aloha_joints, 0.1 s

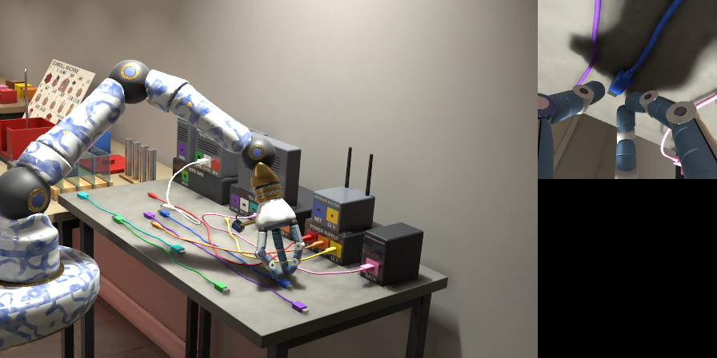R joints -15 48 -57 96 21 40 -41, 510 -315 36, 1 -48 -88, 100 1 0, 15, tips 0 -32 147, 7 3 145, -6 2 145. Torso joints 414. Base. Camera -424 -1419 653, 59 75 -28, 80 -60 6
[-0.261, 0.831, -0.996, 1.679, 0.363, 0.693, -0.724, 0.10, 0.000, -0.032, 0.147, 0.007, 0.003, 0.145, -0.006, 0.002, 0.145, 0.414, 0.000, 0.000, 0.000]

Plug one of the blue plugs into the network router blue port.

[-0.254, 0.850, -0.992, 1.665, 0.370, 0.699, -0.706, 0.08, 0.000, -0.033, 0.147, 0.003, 0.003, 0.144, -0.004, 0.003, 0.144, 0.414, 0.000, 0.000, 0.000]
